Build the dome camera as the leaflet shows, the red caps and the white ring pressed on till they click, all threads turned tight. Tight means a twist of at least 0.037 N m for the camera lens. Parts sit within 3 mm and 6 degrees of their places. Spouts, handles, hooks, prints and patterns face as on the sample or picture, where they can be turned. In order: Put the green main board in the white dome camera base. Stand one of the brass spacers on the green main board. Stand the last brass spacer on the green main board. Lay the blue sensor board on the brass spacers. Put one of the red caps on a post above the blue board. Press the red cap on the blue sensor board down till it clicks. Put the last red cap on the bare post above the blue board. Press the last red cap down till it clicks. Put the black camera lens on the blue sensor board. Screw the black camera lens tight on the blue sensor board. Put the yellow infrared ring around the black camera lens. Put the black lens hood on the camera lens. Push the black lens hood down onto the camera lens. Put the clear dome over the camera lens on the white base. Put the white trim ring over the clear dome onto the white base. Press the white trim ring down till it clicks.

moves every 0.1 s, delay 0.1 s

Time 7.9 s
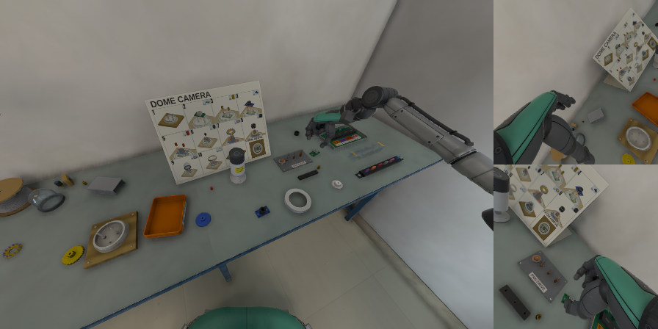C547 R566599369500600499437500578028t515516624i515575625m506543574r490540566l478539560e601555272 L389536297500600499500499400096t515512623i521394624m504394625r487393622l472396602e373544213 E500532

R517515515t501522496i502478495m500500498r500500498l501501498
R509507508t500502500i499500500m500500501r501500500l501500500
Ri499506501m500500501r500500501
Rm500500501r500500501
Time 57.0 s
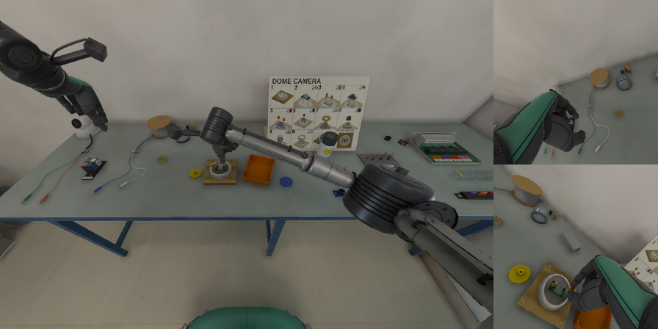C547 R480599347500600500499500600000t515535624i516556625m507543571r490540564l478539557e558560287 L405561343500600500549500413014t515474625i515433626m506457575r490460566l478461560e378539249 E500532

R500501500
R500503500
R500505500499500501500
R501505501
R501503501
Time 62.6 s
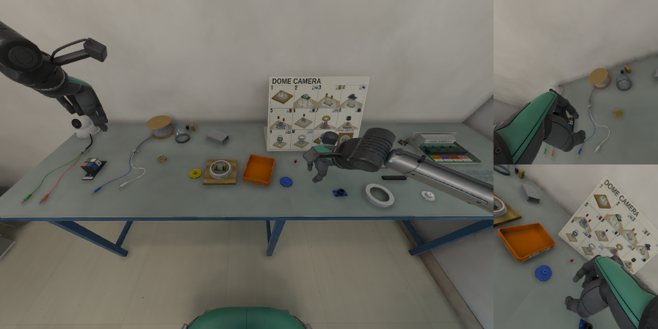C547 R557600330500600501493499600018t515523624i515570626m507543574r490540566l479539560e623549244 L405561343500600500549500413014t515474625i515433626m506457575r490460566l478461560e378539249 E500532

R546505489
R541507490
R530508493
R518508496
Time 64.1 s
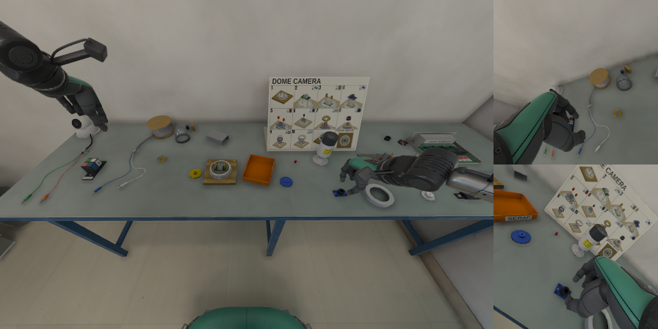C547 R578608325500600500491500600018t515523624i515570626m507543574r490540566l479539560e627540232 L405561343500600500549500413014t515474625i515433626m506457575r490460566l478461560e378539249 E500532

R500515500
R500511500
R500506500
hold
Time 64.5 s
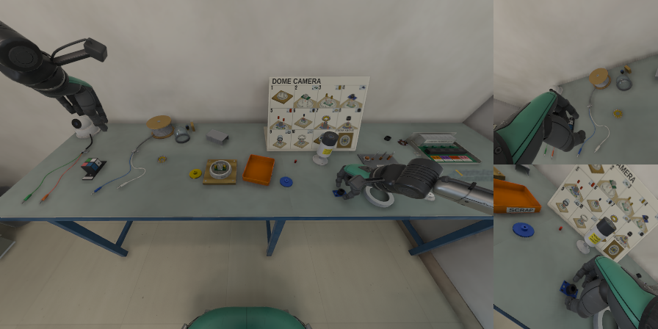C547 R578614325500600500492500600018t515523624i515570626m507543574r490540566l479539560e627542233 L405561343500600500549500413014t515474625i515433626m506457575r490460566l478461560e378539249 E500532

hold
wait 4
Rt500505500i500494500
R501499500500501500500
Ri500494499
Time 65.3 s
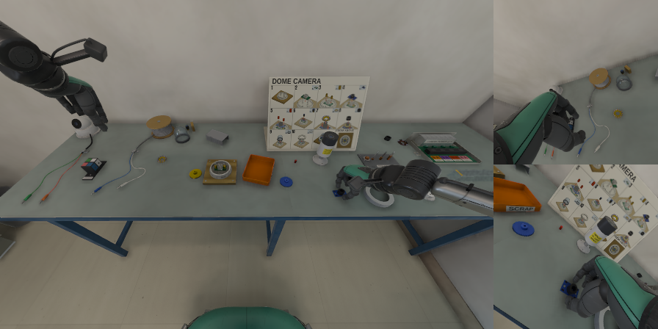C547 R578614325500600500492500600013t515527624i515566626m507543574r490540566l479539560e627542233 L405561343500600500549500413014t515474625i515433626m506457575r490460566l478461560e378539249 E500532

Rt500504500i501493499
Rt500503500i501494500
Rt499504500i500496500
R500500499t500502499i500499499
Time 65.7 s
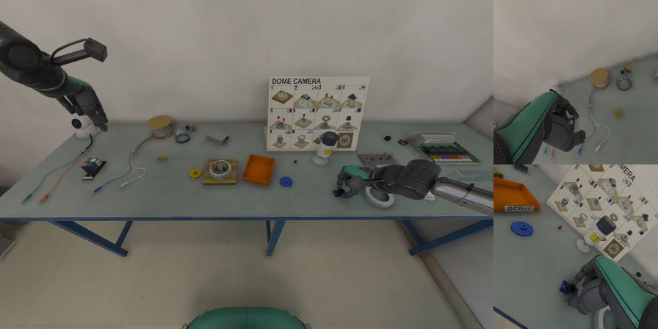C547 R579614325500600500492500600008t515529624i516561626m507543574r490540566l479539560e627542233 L405561343500600500549500413014t515474625i515433626m506457575r490460566l478461560e378539249 E500532

Rt500505498i500496498m500500498r500500498l500500498
Rm500500497r500500497
Rt501506499i501494499l500500497
Rm500500497r500500497l501500497
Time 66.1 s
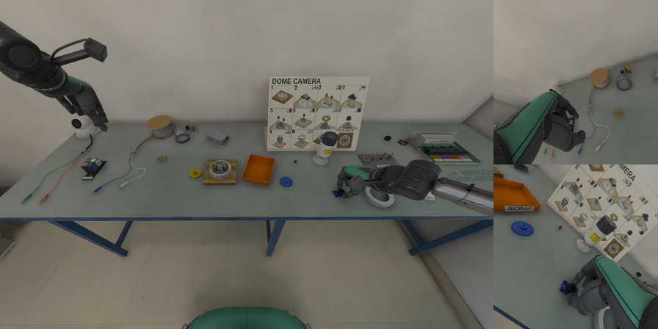C547 R579614325500600500492500600007t515530624i516560625m507544572r490540563l479539558e627542233 L405561343500600500549500413014t515474625i515433626m506457575r490460566l478461560e378539249 E500532

Rm500500497r500500497
R500498500t501506499m500500497l500501498 L500499500
R499490500m500500497r500501498l500501498 L500494500
R495481501m500500497 L500489499
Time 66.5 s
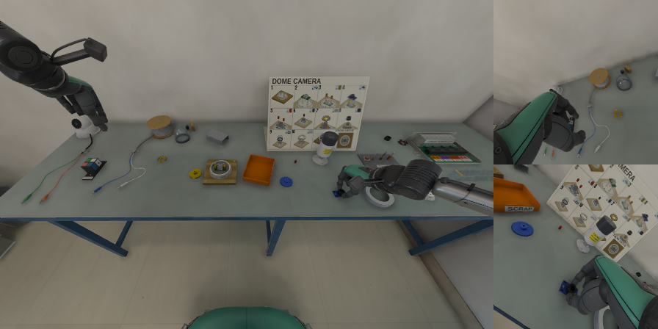C547 R578612325500600500493500600007t515530624i516560625m507544568r490540560l479540555e627541233 L404560343500600500549500413014t515474625i515433626m506457575r490460566l478461560e379539249 E500532

R480477504i501494498r500501498l500501498 L500487499
R464478507e493513522 L500489499
R453483511500501500500 L500494500
R449488512
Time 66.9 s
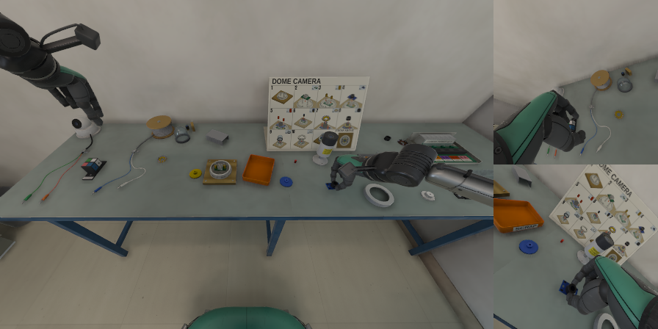C547 R565603328500600500493500600007t515530624i516560625m507544566r490541558l478541553e624546241 L404556343500600500549500413014t515474625i515433626m506457575r490460566l478461560e379538250 E500532

R447492512500501500500
R447493512
R447493512500501500500e469521541
R447493512
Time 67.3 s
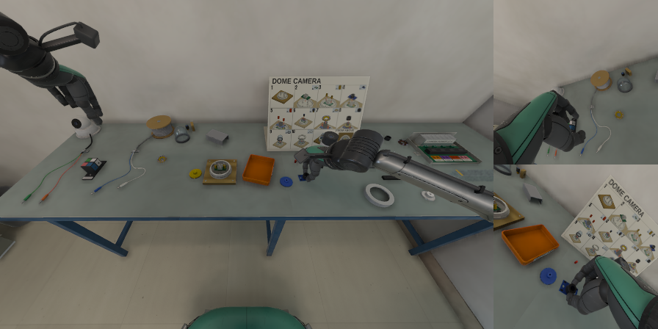C547 R542600333500600499494501600007t515530624i516560625m507544566r490541558l478541553e613557258 L404556343500600500549500413014t515474625i515433626m506457575r490460566l478461560e379538250 E500532

R447493511501501500500
R447494511501502500500
R447493512
R447493512500501500500e455503531
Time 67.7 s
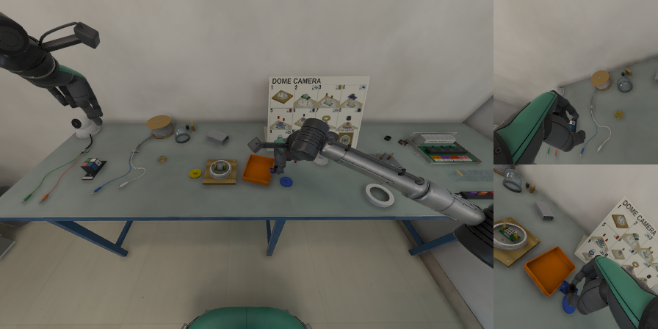C547 R519598338500600500497500600007t515530624i516560625m507544566r490541558l478541553e595563273 L404556343500600500550500413014t515474625i515433626m506457575r490460566l478461560e379538250 E500532

R447493511e454499528
R447494511500501500500e452498524
R448494511e451497520
R448495512501501500500e450495516
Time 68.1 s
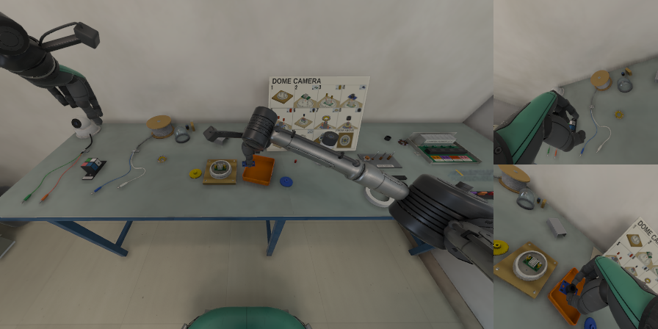C547 R496595343500600499498501600007t515530624i516560625m507544566r490541558l478541553e574562284 L404556343500600500550500413014t515474625i515433626m506457575r490460566l478461560e379538250 E500532

R450499511e451494512
R455504510e456495507
R469509507e470499502
R483512504e484502499
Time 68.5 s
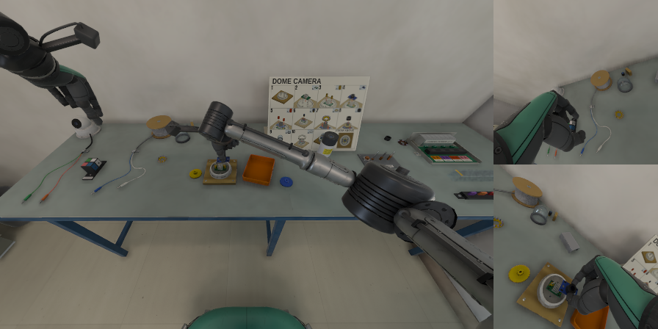C547 R478597347501600500498500600007t515530624i516560625m507544566r490541558l478541553e555560287 L405556343500600500550500413014t515474625i515433626m506457575r490460566l478461560e379538250 E500532

R495509502
hold
R501500500500501501500
hold
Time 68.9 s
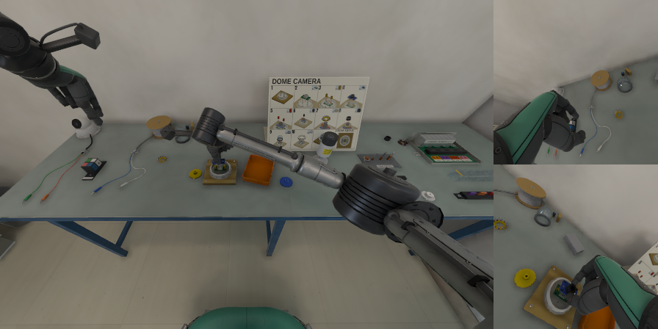C547 R476599348500600500499500600007t515530624i516560625m507544566r490541558l478541553e554561287 L404556343500600500549500413014t515474625i515433626m506457575r490460566l478461560e379538250 E500532

hold
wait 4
R501501499
R502502499500501500500
R502502500
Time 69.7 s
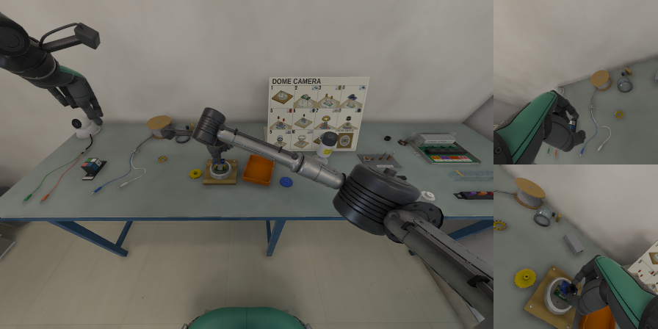C547 R476600348500600500499500600007t515530624i516560625m507544566r490541558l478541553e554561287 L404556343500600500549500413014t515474625i515433626m506457575r490460566l478461560e379538250 E500532

R501502500500501500500
R501502500
R500502500
R500501500
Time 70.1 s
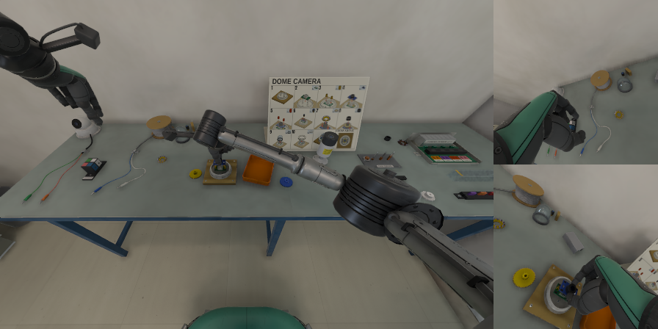C547 R477601348500600500501500600007t515530624i516560625m507544566r490541558l478541553e554562287 L404556343500600500549500413014t515474625i515433626m506457575r490460566l478461560e379538250 E500532

R500501500
R500502500
R500502500
R500502500
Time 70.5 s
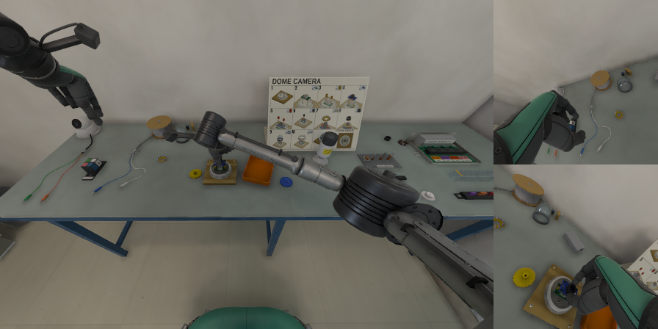C547 R477602348500600500501500600007t515530624i516560625m507544566r490541558l478541553e554562287 L404556343500600500549500413014t515474625i515433626m506457575r490460566l478461560e379538250 E500532

R500503500
R500504499
R500504499
R500503500
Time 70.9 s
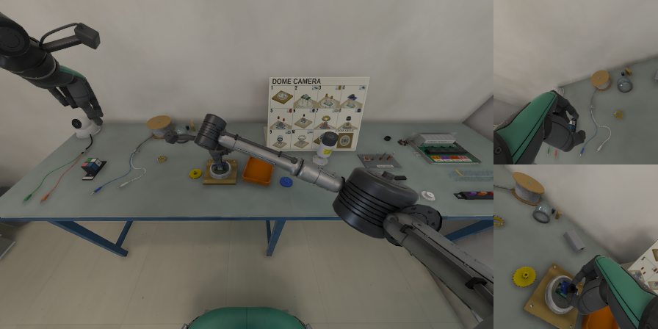C547 R477603348500600500501500600007t515530624i516560625m507544566r490541558l478541553e554563286 L404556343500600500549500413014t515474625i515433626m506457575r490460566l478461560e379538250 E500532

R500503500
hold
R500501499
hold
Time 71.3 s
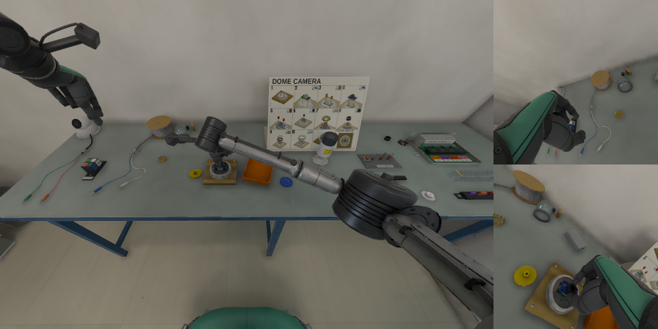C547 R477604348500600500501500600007t515530624i516560625m507544566r490541558l478541553e554563286 L404556343500600500549500413014t515474625i515433626m506457575r490460566l478461560e379538250 E500532

R501501500
hold
hold
R500500500t501505499i500496499r500501500
R500499500t500502500i500499500
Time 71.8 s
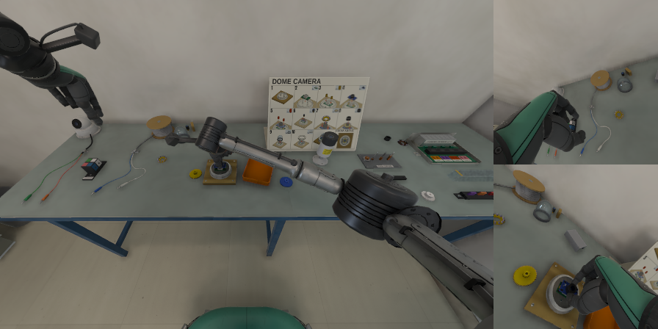C547 R477604348500600500501500600007t516530624i516560625m507544566r490541558l478541553e554563286 L404556343500600500549500413014t515474625i515433626m506457575r490460566l478461560e379538251 E500532

Rt500499500i500501500r500499500
R500498500t500499500i500501500r500499500
R500491499t500498500i500502500
R502482499500499500500t500497500i500502500
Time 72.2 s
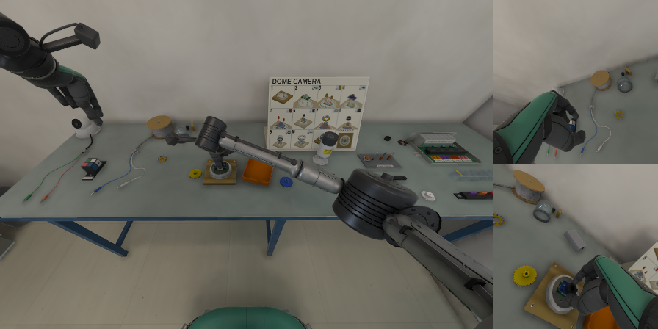C547 R477603348500600500501500600010t515528625i516562625m507544566r491541558l479541553e554563286 L404556343500600500549500413014t515474625i515433626m506457575r490460566l478461560e379538250 E500532

R513477498500493500500t500494500i500507500m500500501r500500501l500500501
R525476496500487500500t500495500i500508500m500501503r500500502l500498503
R534482493500483500500t500497500m499501504l501498503e545495497
R537488493500481500500m499500506r499501504l501498503e548496493
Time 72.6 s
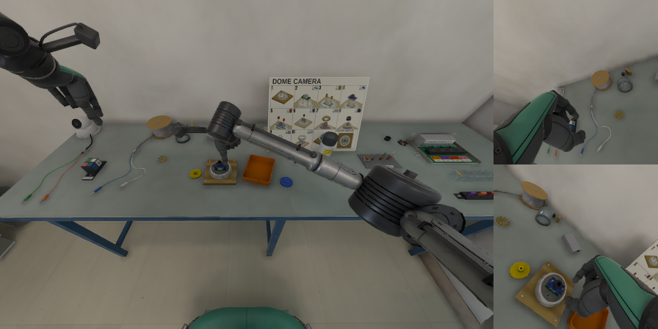C547 R486594346500600500484500599019t515523625i516569625m507544569r491541560l479539555e567561286 L404556343500600500549500413014t515474625i515433626m506457575r490460566l478461560e379538250 E500532

R536492493500481500500r499500504l501499503e545498490
R534495493499481500500i499500500m500500502l500500502e541498487
R532496494499481500500m500500502r500500502l500500502
R531496494500481500500r500500502
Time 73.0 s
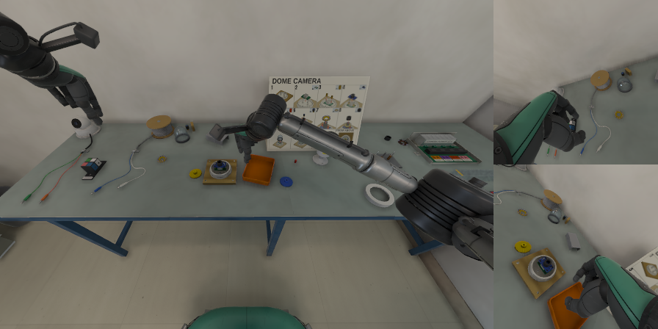C547 R501591343500600500457500590020t515523625i515571626m506544573r490541564l479539558e585560281 L404556343500600500549500413014t515474625i515433626m506457575r490460566l478461560e379538250 E500532

R531497494500481500500l500500501
R530496495500481500500
R530496495499481500500
R530497494499481500500
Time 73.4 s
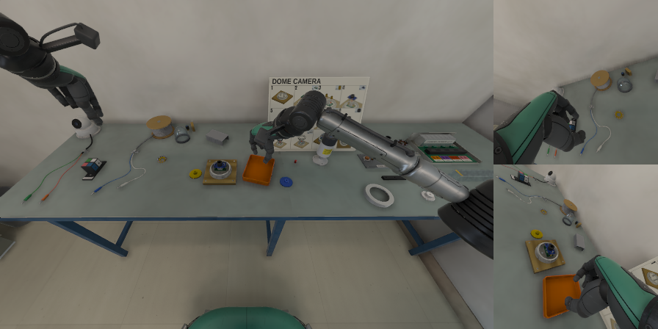C547 R514590341500600500433500574020t515523625i515571626m506544574r490541565l478539559e597558274 L404556343500600500549500413014t515474625i515433626m506457575r490460566l478461560e379538250 E500532

R529497494500481500500
R529497494500481500500
R530496495500481500500
R531497494500481499500
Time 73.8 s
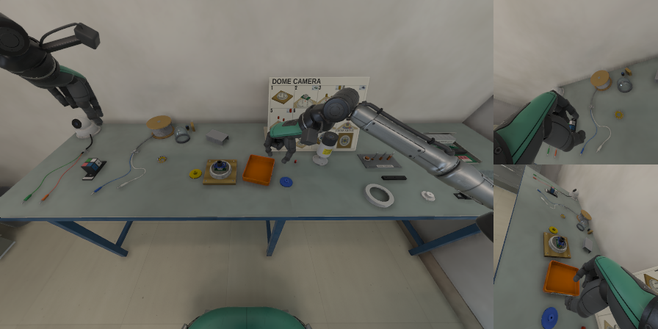C547 R526588339499600500415499553020t515523625i515571626m506544574r490541565l478539559e605556268 L404556343500600500549500413014t515474625i515433626m506457575r490460566l478461560e379538250 E500532

R532497494500481499500
R532496494499481500500
R534496494499481500500
R536496493500481500500
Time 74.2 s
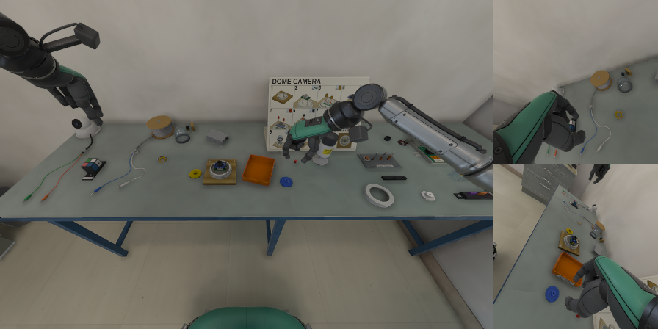C547 R541587336499600499404500527020t515523625i515571626m506544574r490541565l478539559e609554264 L404556343500600500549500413014t515474625i515433626m506457575r490460566l478461560e379538250 E500532

R537496493500481500500e509492493
R537496493500483499500
R530496494500487499500
R521497496500492499500 L500499500
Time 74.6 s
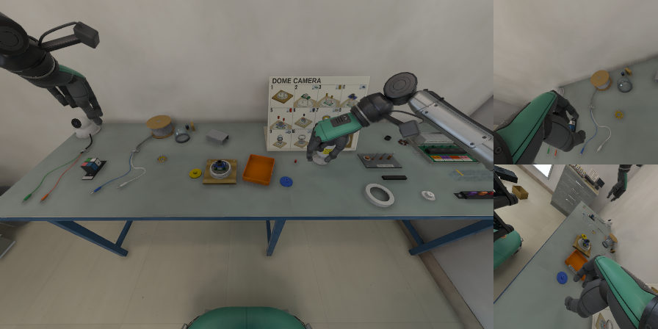C547 R556585333499600500400499503020t515523625i515571626m506544574r490541565l478539559e613551261 L404556343500600500549500413014t515474625i515433626m506457575r490460566l478461560e379538250 E500532

R511499498499496500500
hold
hold
hold
